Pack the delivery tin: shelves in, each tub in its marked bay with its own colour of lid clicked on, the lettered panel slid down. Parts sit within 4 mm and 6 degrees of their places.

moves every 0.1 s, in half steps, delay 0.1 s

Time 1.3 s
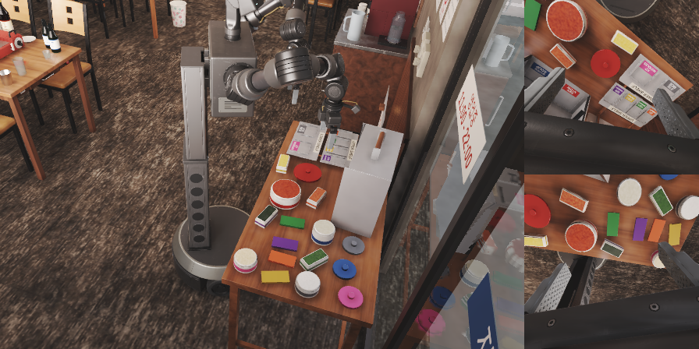C541 R572726571500600499511499401110e528635531 L545732654500600500489500599110e548632711

hold
B500500502
B500500508
B500500518
B500500528
R502500506 L500500504 B500500536
B500500544
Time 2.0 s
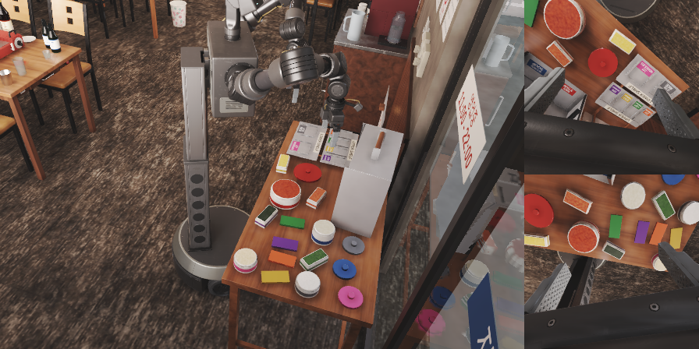C541 R576726575500600500516500401110e534635534 L545732657500600500485500599110e545632714

B500500552
L501500502 B500500559
B500500565
R499498503 L499500503 B500500570
B500500576
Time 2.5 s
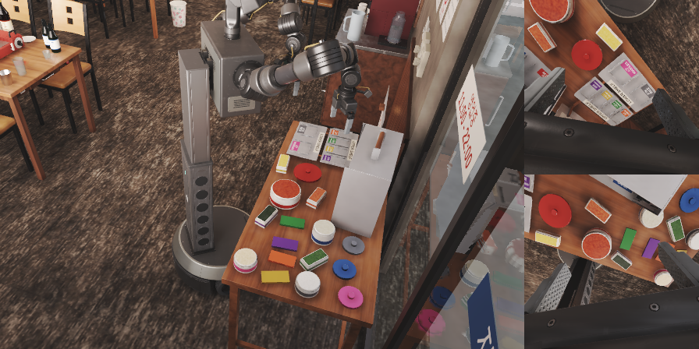C541 R590727598500600500534499406110e556635549 L544732673500600500466500594110e534632728

B500500580
B500500584
R499500503 B500500585
B500500585
B500500586
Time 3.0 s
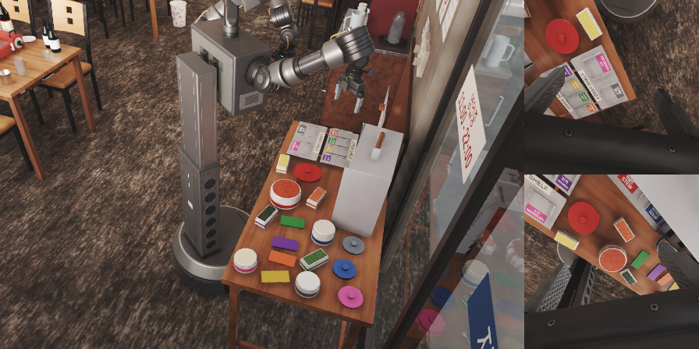C541 R602726636500600500560499420110e584635580 L537732695500600500441500580110e511632745

B500500587
B500500584
B500500583
B500500579
B500500574
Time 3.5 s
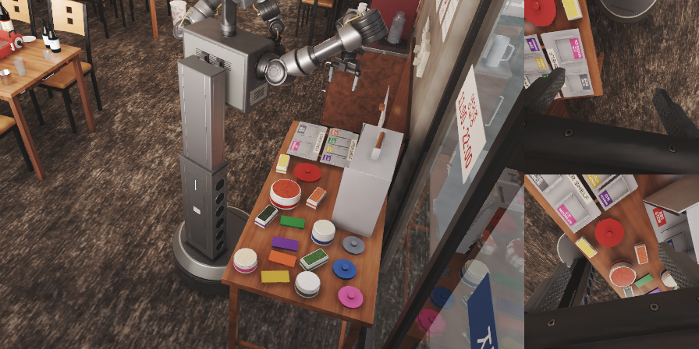C541 R603727679501600500581499442110e602635620 L523732715500600500419500559110e483632754

B500500569
B500500562
R501498497 B500500555
B500500549
B500500540
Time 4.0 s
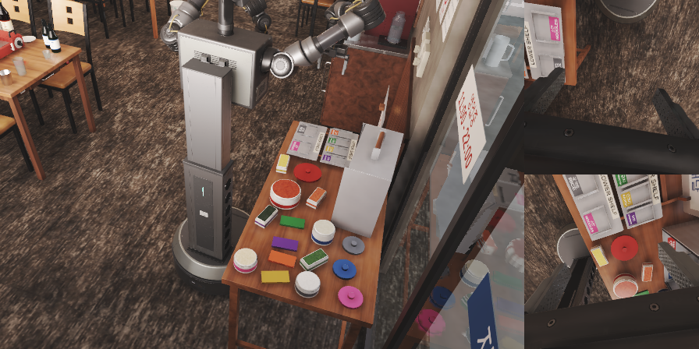C541 R594726711501600500593499463110e608635653 L508732727500600500407500538110e459632756

B500500532
R501500497 B500500523
B500500514
R502500495 L504500498 B499500506
B491500501
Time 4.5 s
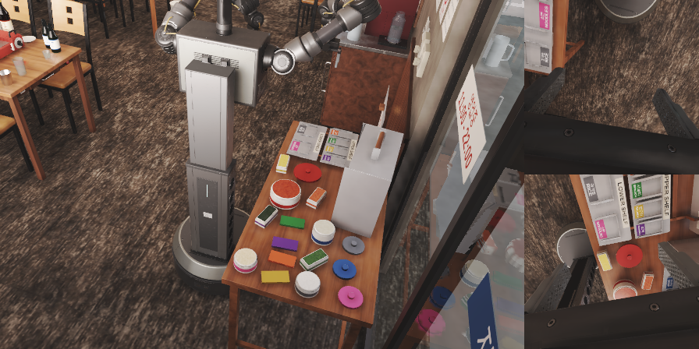C541 R588726724501600500596499473110e608635668 L500732731500600500404500528110e449632754

B478500499
B464500499
B451500499
B443500499
B438500499
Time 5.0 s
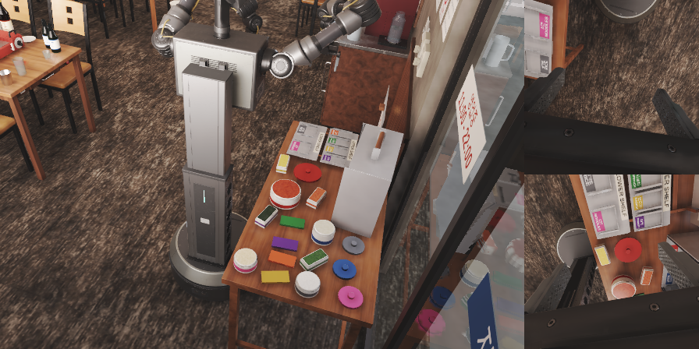C541 R585727712500600499596500473110e604635655 L497733719500600499404500527110e446632741

B437500499
B441500499
B451500499
B460500499
B473500500
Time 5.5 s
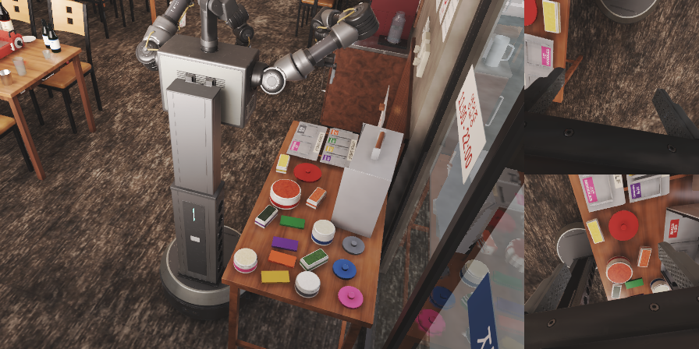C541 R576726680501600500596499473110e596635625 L488732688500600500404500528110e438632712

B488500500
B498500496
L502502510 B501500488
B501500478
B500500469
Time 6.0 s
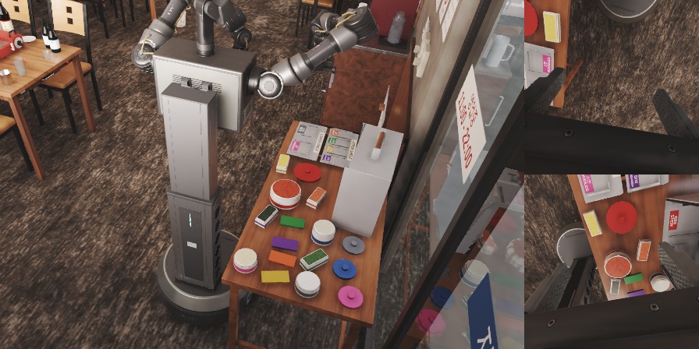C541 R574726673501600500596499472110e594635617 L487732681500600500404500528110e437632706

B500500460
R500498489 L501498491 B500500452
B500500445
B500500438
B500500433
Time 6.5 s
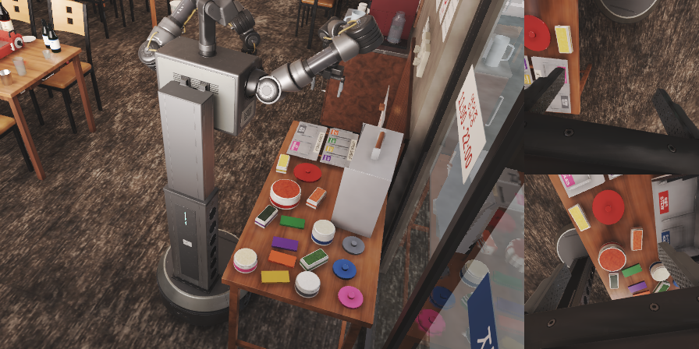C541 R583726653501600500590499457110e593635595 L498732675500600500410500543110e451632707

B500500427
B500500421
R498498494 B500500417
B500500416
R499500498 L500500500 B500500414
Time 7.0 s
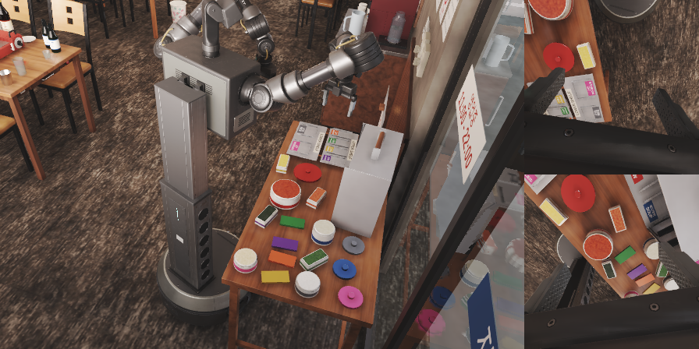C541 R590726617501600500576499435110e584635559 L513732661500600500424500565110e477632704

B500500415
B500500414
B500500416
B500500416
B500500421
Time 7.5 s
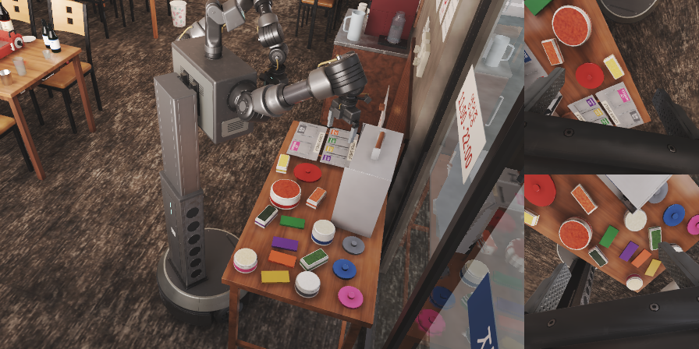C541 R585726575500600500552499415110e562635520 L526732640500600500448500585110e504632692

B500500426
B500500431
R500498504 B500500437
B500500443
B500500451
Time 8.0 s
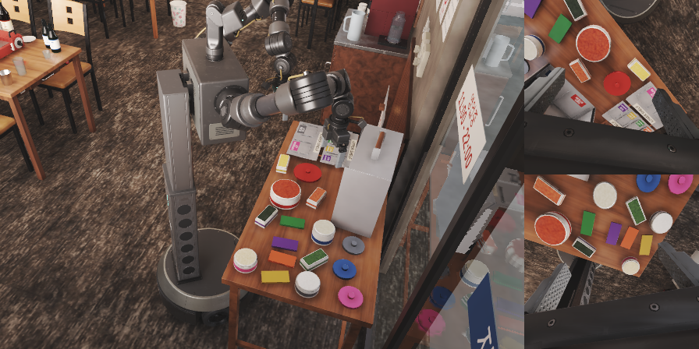C541 R571726541500600500528500404110e535635495 L531732619500600500472500596110e524632675

L499500503 B500500459
B500500468
R502500504 B500500477
B500500486
R502500506 L500500504 B500500494
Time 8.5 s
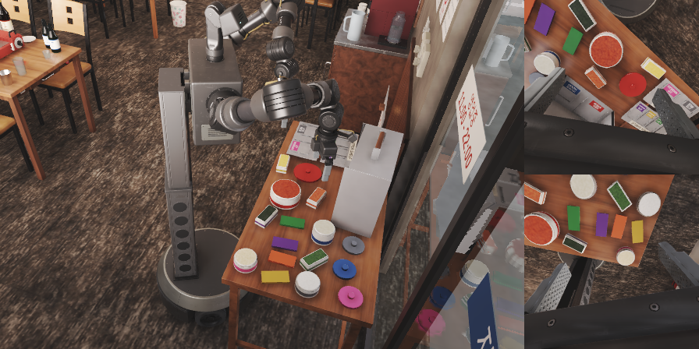C541 R561726525500600500515500401110e518635485 L531732608500600500485500599110e532632665

hold
hold
hold
hold
hold
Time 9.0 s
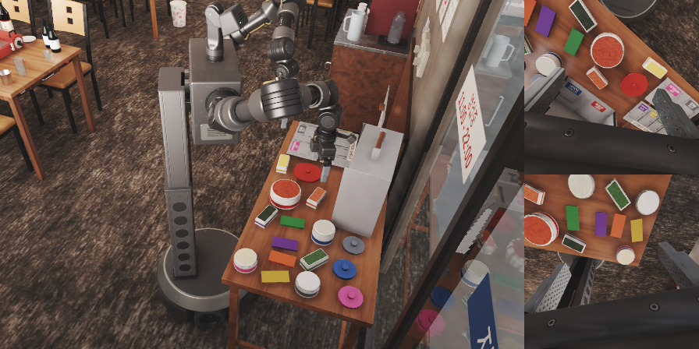C541 R560726525500600499514499401110e517635484 L531732608500600500487500599110e533632664

R500502500 L500502500
R500510500e500512500 L500512500e500512500
R500522500e500524500 L501524502e500524500
R500534500e498536501 L500534500e498536501
R500544500e500542500 L500542500e500542500
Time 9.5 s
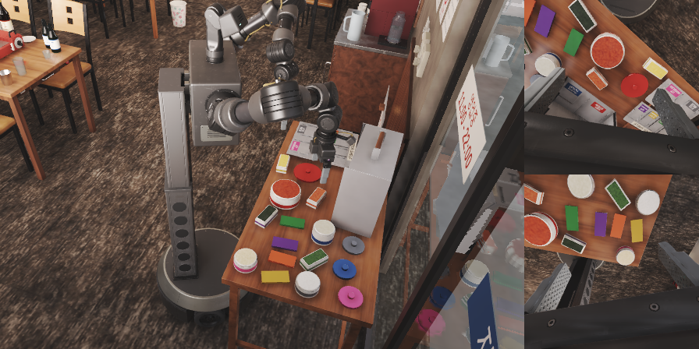C541 R560729525500600499514499401110e517637484 L531735608500600500486500599110e533635664

R500552500e504548500 L500552500e504548498
R498556501e506548500 L498556501e506550498
R501550502e504546498 L498550501e504548498
R501540502e500542500 L500538500e498540501
R498538501e498542501 L500538500e498540501
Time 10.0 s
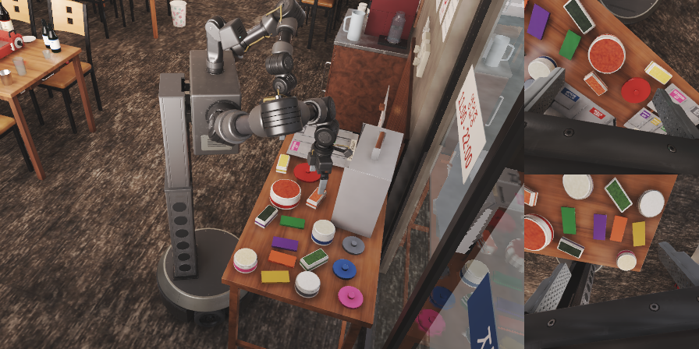C541 R560742525500600499514499401110e518649484 L531748608500600500486500599110e533647664

R498540501e498542501 L500540500e500542500
R498544501e500544500 L498544501e502544499
R500542500e500542500 L500542500e500542500
R500542500e500542500 L501542502e500542500
R500538500e498540501 L501540502e498540501
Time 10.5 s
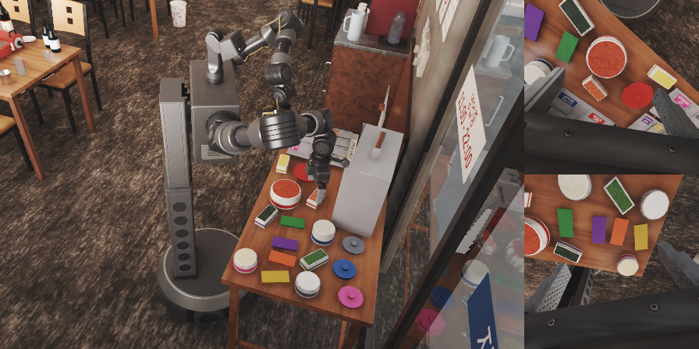C541 R560753525500600499514499401110e518660484 L531758608500600500486500599110e533658664

R500540500e500542500 L500540500e498542501
R500540500e500542500 L500540500e498542501
R500542500e500544500 L500542500e500544500
R500542500e500544500 L500544500e500544500
R501544502e500544500 L500544500e500544500
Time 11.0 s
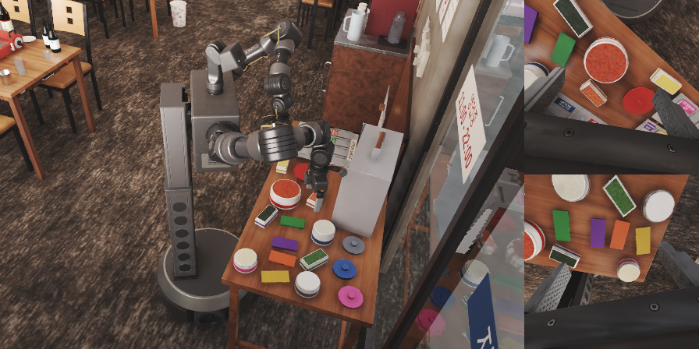C541 R560763525500600499514499401110e518671484 L531769608500600500486500599110e533669664

R499544503e500544500 L498544501e500544500
R498540501e498542501 L498540501e498542501
R498532501e494538500 L498532501e495538504
R500520500e494528502 L500520500e495524504
hold
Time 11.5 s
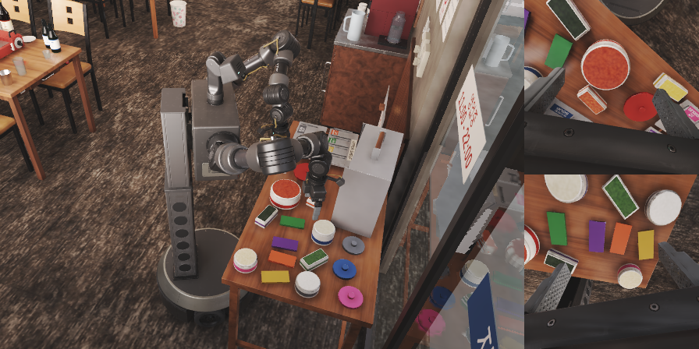C541 R560774525500600499514499401110e518682484 L531780608500600500486500599110e533680664

hold
hold
hold
R500502500
L500502500500494500479
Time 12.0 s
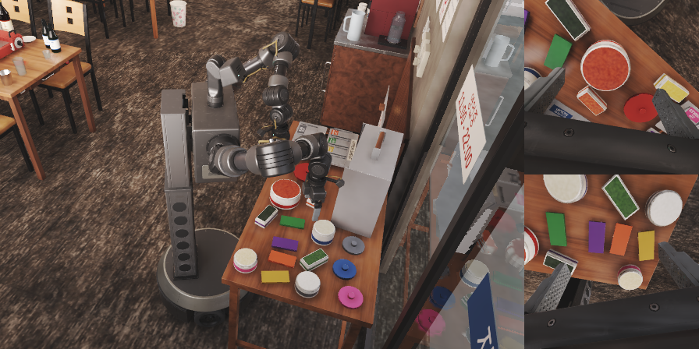C541 R560775525500600499514499401110e517684484 L531781608500600500486500599110e532681664

L500502500500464500500
L500500500500430500500
L501500502500412500500
L500500500500410500500
L500500500500412500500
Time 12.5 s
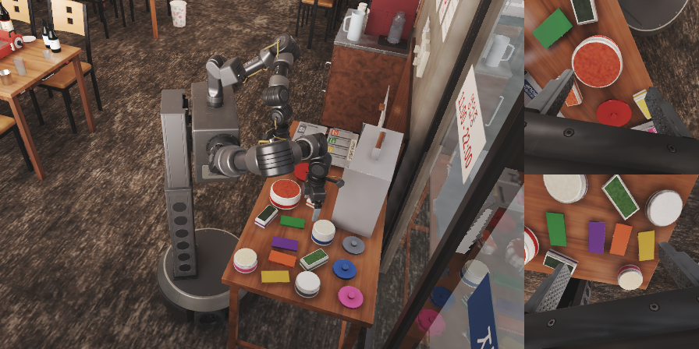C541 R560775525500600499514499401110e517684484 L531781608500600500441500581089e534683665

L498500501500410500500e505506502
L498500501500410500500
L504502505499412498500
L530514526494434492500
L558528551491456484500
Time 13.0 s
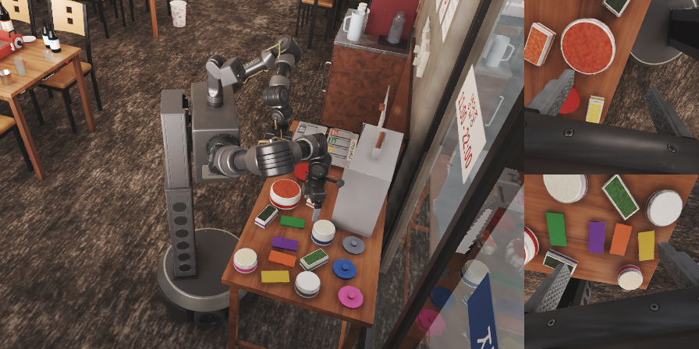C541 R560775525500600499514499401110e517684484 L532781609501600500401501515089e536685666

L572534568490468480500
L574534573492470480500
L570534575490470480500e510522572
L565534577487472479500
L558532582487472479500
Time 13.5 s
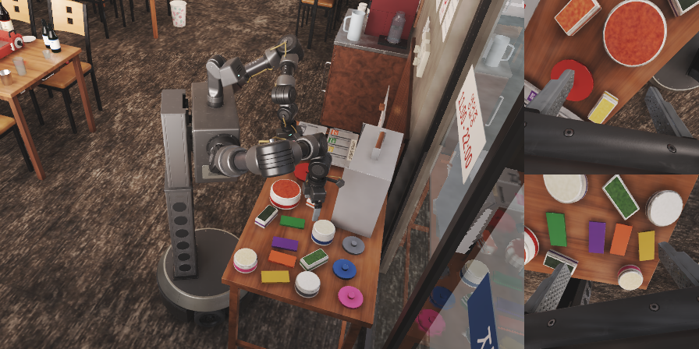C541 R560775525500600499514499401110e517684484 L550790626518598493403517485089e541691682

L556532587485472480500
L552532589484472483500
L549534590484472483500
L543532593483474481500e482548603
L539532592483474481500
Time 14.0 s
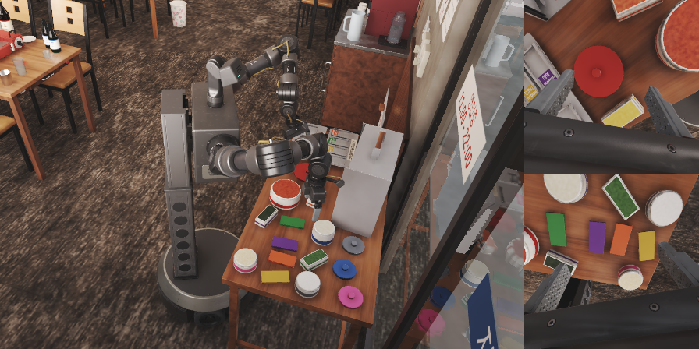C541 R560775525500600499514499401110e517684484 L565798648537592487414528458089e541702707

L534530596482474482500
L530532598480474484500
L526530598479474485500
L520530600478474483500
L514530600478476483500e390586620
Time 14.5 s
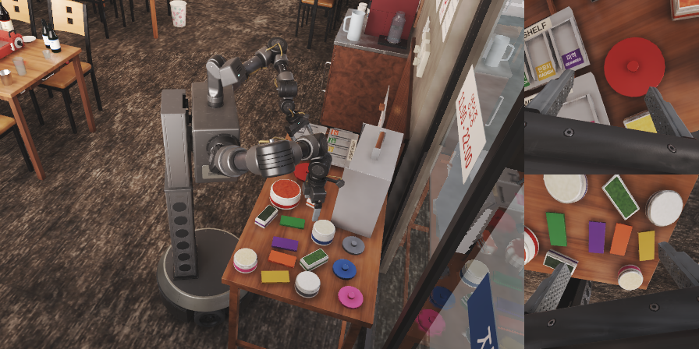C541 R560775525500600500514500401110e517684484 L573807673553583482431530434089e530719738

L509530600476478484500e375582606
L507530601476478484500
L503528601476478484500
L498526598474478485500
L492526601472478484500
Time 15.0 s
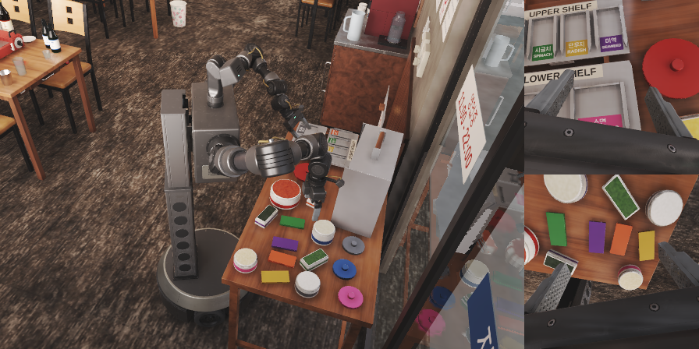C541 R560775525500600499514499401110e517684484 L575814700568570478450522416089e500740764

L486526597472480484500
L482526596472482484500
L479524595470482484500
L479522591472484484500
L487514557483490490500
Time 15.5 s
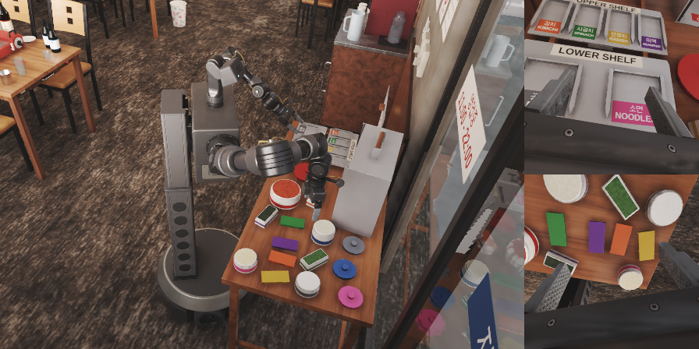C541 R560775525500600499514499401110e517684484 L571821725580554475467504406089e472749771

L494506522
hold
L501500497
L506506498
L529532492e548510495
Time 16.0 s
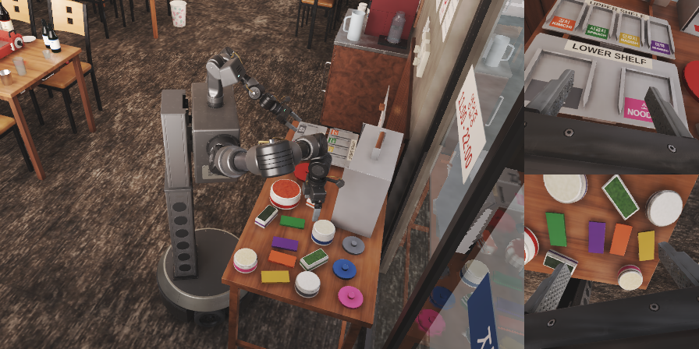C541 R560775525500600499514499401110e517684484 L570823730583550474470500405089e467750772

L554558484497500499500e590524486
L563568480e596538480
L555566481500498500500
L534550488
L515536494
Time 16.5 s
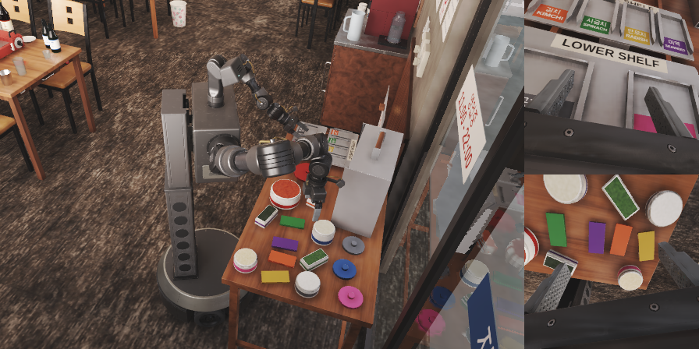C541 R561775525500600499514499401110e517684484 L583837726583550474470500405089e485757768

L504518500
hold
L500502500
L499502498500500500460
L500502500500500500460
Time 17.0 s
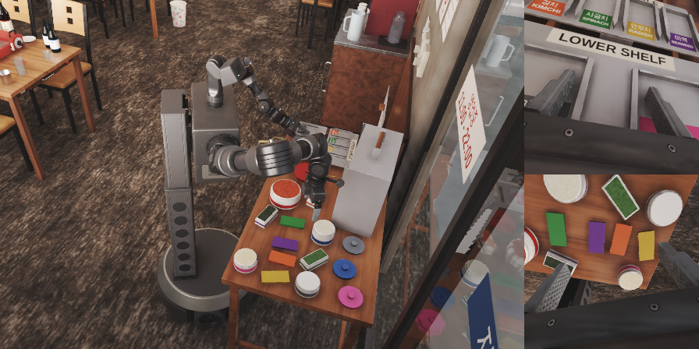C541 R560775525500600499514499401110e517684484 L584840726583549475471500404089e489760766

L500502500500500500460
hold
L500502500501500502460
L499502498501500502490
L499502498501500502490
L500502500500500500490
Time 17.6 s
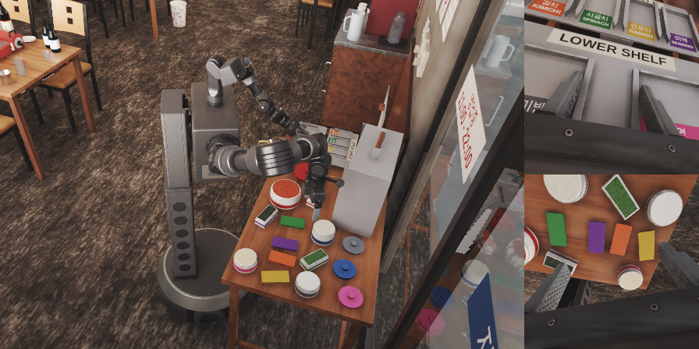C541 R560775525500600499514499401110e517684484 L584840726583549475471500404070e489760766

hold
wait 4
L500480494
L500458485
L507446454500502500500
L504454422
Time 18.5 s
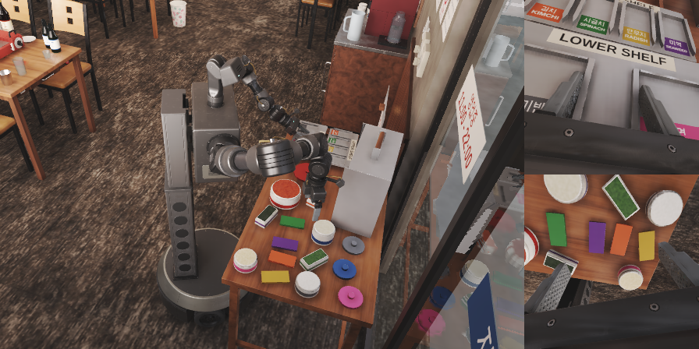C541 R560775525500600499514499401110e517684484 L584836724583550475471500404070e488759767

L506462396499504498500e538498488
L508466390e551506481
L509470386497506499500e557510476
L508470388497506499500e560510473
L508468388e565508469
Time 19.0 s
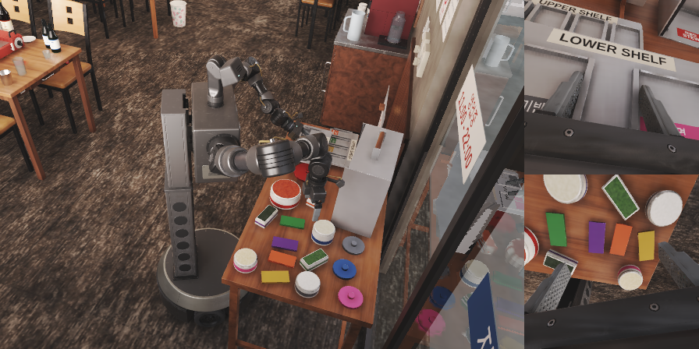C541 R560775525500600499514499401110e517684484 L585828700582550473469500405070e497758763

L508470388499504498500e569510463
L507470387499506498500e574512454
L507472387
L507470387497504499500
L507470387497504499500
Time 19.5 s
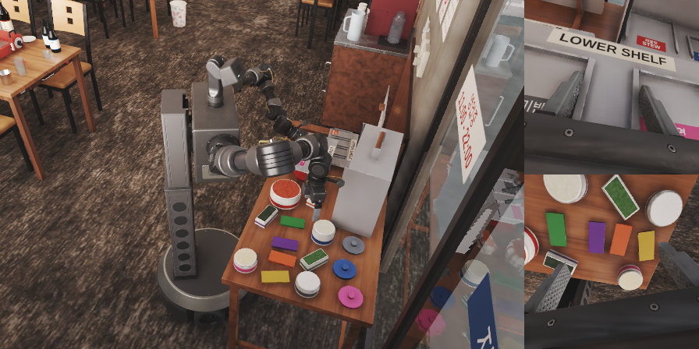C541 R560775525500600499514499401110e517684484 L587821669582550470466500406070e516761753

L508470388499504498500e583494424
L507470391
L508470388500504500500
L506470389500504500500
L508468388499504498500
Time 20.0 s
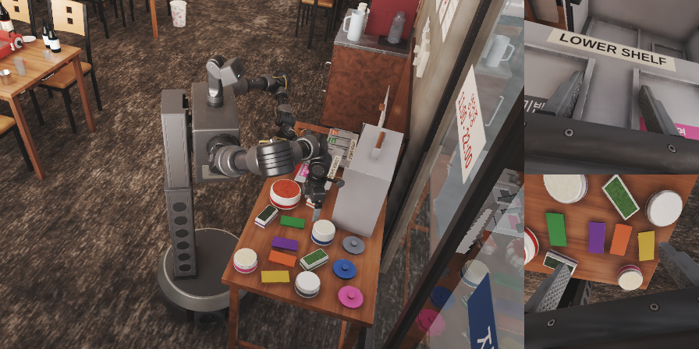C541 R560775525500600499514499401110e517684484 L589814640581550468464500407070e536759732

L505470398499504498500
L503480434e535494427
L499490477e513494469
L498496501e500496496
Le496496502
